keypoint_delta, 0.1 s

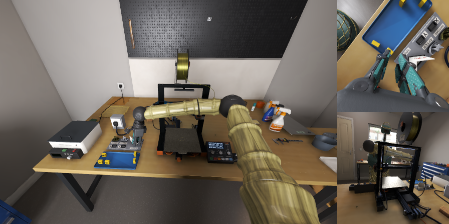R -213 590 578, -22 97 -3, -35 -5 94, 24. Base. Camera 700, 0 52 86, 100 0 0

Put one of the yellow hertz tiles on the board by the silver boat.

R524506454463490498478492502 B500500500
